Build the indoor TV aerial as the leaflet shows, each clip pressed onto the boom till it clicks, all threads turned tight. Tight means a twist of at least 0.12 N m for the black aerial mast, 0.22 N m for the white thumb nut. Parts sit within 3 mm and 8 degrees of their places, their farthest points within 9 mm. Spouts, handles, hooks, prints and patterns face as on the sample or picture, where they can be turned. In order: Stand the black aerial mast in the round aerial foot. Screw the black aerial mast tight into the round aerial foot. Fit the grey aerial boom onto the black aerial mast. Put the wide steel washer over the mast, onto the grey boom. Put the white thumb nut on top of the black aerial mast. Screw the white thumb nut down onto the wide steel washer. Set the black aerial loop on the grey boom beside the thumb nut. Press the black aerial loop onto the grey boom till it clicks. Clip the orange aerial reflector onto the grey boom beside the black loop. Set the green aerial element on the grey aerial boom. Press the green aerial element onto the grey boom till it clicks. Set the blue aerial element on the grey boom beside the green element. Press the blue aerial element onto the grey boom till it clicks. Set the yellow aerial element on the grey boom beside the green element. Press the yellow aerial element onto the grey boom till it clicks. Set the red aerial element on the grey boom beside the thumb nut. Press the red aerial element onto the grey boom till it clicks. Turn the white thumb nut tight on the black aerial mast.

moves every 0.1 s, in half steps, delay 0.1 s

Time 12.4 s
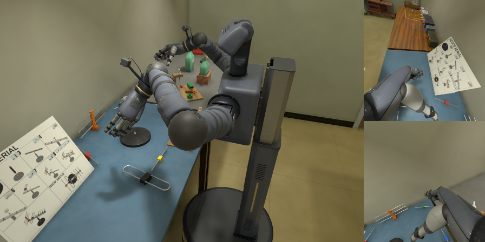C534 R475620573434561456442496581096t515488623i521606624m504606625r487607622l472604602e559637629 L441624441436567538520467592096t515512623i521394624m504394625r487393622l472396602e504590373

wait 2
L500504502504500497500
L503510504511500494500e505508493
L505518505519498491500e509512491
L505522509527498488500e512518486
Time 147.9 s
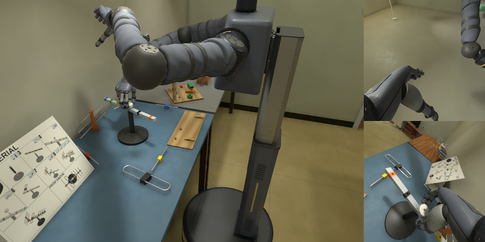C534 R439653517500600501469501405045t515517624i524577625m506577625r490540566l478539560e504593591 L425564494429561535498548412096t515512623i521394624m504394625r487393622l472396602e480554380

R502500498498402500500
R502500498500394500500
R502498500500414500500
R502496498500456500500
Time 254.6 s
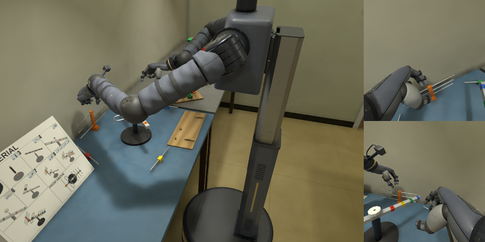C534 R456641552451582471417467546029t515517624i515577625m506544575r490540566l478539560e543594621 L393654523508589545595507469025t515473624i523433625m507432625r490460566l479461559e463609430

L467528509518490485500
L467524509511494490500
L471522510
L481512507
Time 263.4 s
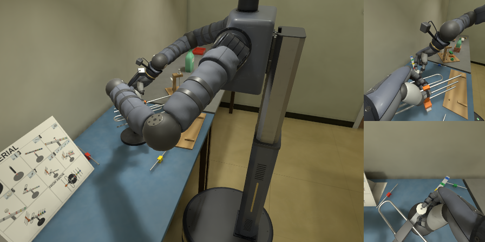C534 R445650516483584449422521559013t515525624i517563624m506544574r490540566l479539560e511601596 L460635484549582530547504412002t520462624i518444625m507445625r490457556l478458551e487596379

Ri497509503 L497530494496500499500
Ri497511503 L499526492
R503528493i496512503 L500524490
R503520495i496514503e495498497 L499512494e501492496
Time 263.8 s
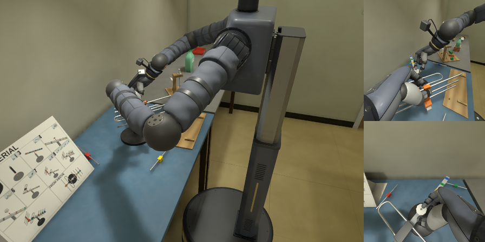C534 R444650516483584448422520559012t515525624i517562624m506544574r490540566l479539560e512601596 L460636483549582530547504412002t521462623i518445624m507445624r490457556l478458551e487596379

R505512495i495516503 L498498500498500498500e497490496
R504506497i495516503 L497486505500498498500
R504500497i496515502 L497478505502498500500
Ri497514501 L500478500
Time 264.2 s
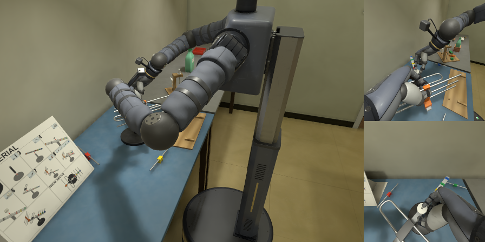C534 R445649515485584448422522559015t515525624i515567626m506544574r490540566l479539560e511600596 L460635484549582530547504412003t520462624i517444625m507445625r490457556l478458551e487595379

Ri497513501
hold
hold
L498494500t501465482i503518492m498519490
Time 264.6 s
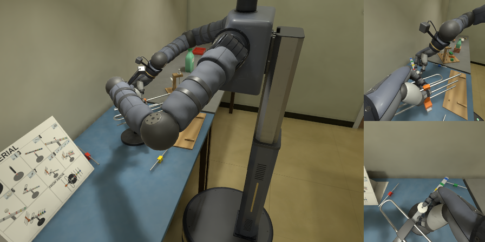C534 R445648514485584448422522558016t515525624i514569626m506544574r490540566l479539560e510599596 L460633484549582531547505412002t520462623i517444625m507445625r490457556l478458551e487594378

Ri498511500 L500494498t500471486i503515494m498516492
L505494493502502502500t499475489i502513495m498514493
R501508504 L510496488507506503500t498476490m498512493
L508498489t498478491i497512495m497511494
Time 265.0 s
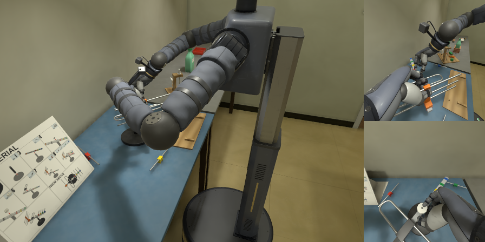C534 R445648515485584448422522558016t515525624i515569625m506544574r490540566l479539560e510599596 L461633483548582531547506412003t521463624i524443625m506445626r490457556l478458551e487594378

L503502493502502502500t500480492i497512495m500510494
Ri501498500 L500506498t500480492m499509495
Ri502491499 L500508502t500481493i498511496m499508496
Ri502490499 L500508502t500481493i498510496
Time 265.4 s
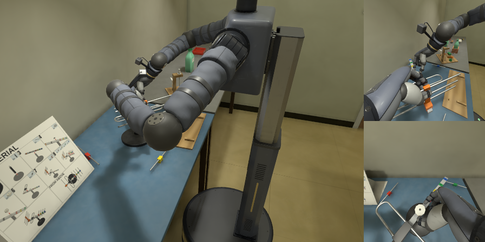C534 R445649515486584448422523559020t515525624i514577626m506544574r490540566l479539560e511599596 L461634482548582532545508411004t521464624i523444625m506446625r490457556l478458551e489593377

Lt500482493
Ri500497500
Li499509496
Lt501477491i499511496m500509496
R500504502 L498506500t503465482i498518492m499515492r500500501
R498508502 L496512501498500500500t504458476i497522489m498518489
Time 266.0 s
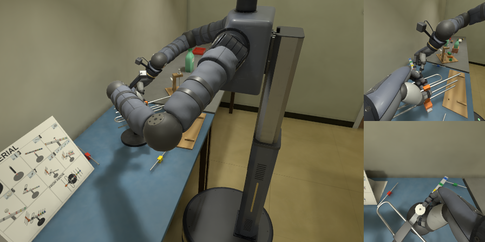C534 R445649515486584448422523559016t515525624i515569626m506543574r490540566l479539560e511599596 L461635482548582532545508411004t521464624i523444625m506446625r490457556l478458551e489594377

R498512500 L496518499t504457475i495523488m498519489
R498514500 L496522499498500498500i493524487r500500499
R498518500 L493528497496500499500t502458475i496522488
R498522500 L491534497t498458475i497520490m498519488
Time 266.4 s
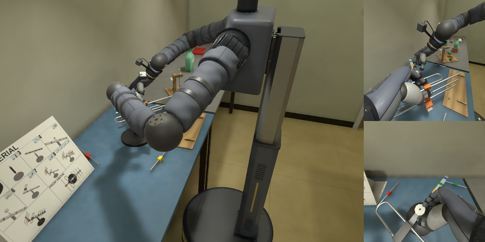C534 R445650515485584448422522559016t515525624i515568625m506543574r490540566l479539560e511600596 L461636482548582532545508411002t524463624i522445625m506447625r490457557l478458551e488594377

R496522499 L491538497496500499500
R493518497 L491538495
Ri500498499 L495536493494498499500
R496506501i500497499 L497534494
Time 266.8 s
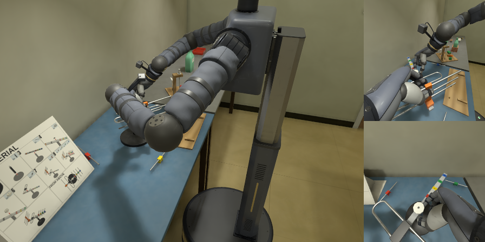C534 R445653515485584448422522559016t515525624i515570626m506544574r490540566l479539560e511602595 L461638481548582531544508410001t527463624i522446624m506448624r490457555l478458551e488595378

L497532494
L495528495
R494494501 L496514499498498498500
R496482501 L497500505500498498500
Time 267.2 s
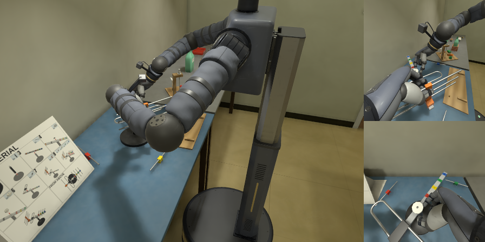C534 R446653515485584448422522559015t515525624i515567625m506544574r490540566l479539560e512602595 L461638480548582530544508410001t527464624i522446624m506448624r490457555l478458551e489595377

R496478499 L495486507
R498480498i500500501e494484503 L497476507500498498500t495459476
R502486498 L501480504502498500500
hold
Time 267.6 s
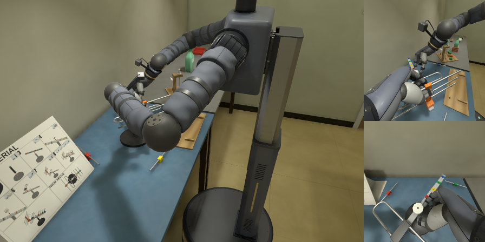C534 R445650515486584448422523559016t515525624i515569625m506544574r490540566l479539560e511600596 L460636481548582531544508411001t526463624i522445625m506448624r490457556l478458551e488594377

L504496499
hold
hold
hold
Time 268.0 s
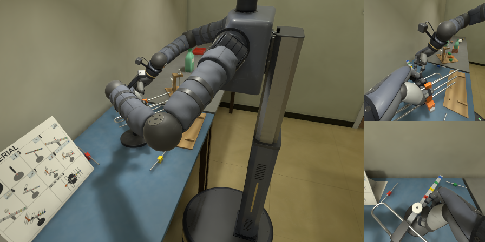C534 R445649515486584448422523559015t515525624i515568626m506544574r490540566l479539560e511599596 L460635482548582532545509411001t527462624i522445625m506449624r490457556l478458551e489594377

hold
L498498500
hold
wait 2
Lt494466482i498517492m499514491
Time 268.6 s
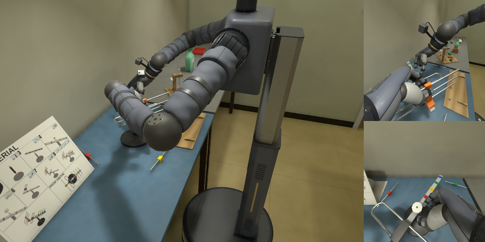C534 R445649515486584448422523559015t515525624i515568626m506544574r490540566l479539560e511599596 L460634482548582532545509411000t527462624i522445625m506449624r490457556l478458551e488594377

L502500498t493471486i499514494m499512493
L505500495500500502500t493474489i500512495m499510495
L511500494503502506500t493477491i501511496m500509496
L513498492503504506500t492479492i499510496m500508496
L513498492503504506500t492480492m501507496
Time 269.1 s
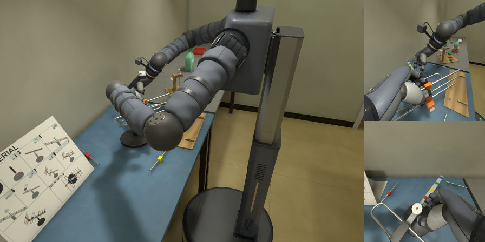C534 R445649515486584448422523559015t515525624i515568626m506544574r490540566l479539560e511599596 L461635481546582533544510411001t526463624i523444625m505449624r490457556l478458551e490593376

L509502495503502504500t492481493m500506497
L504504497t492482493
L500508500
L498510500t492482494m500505497
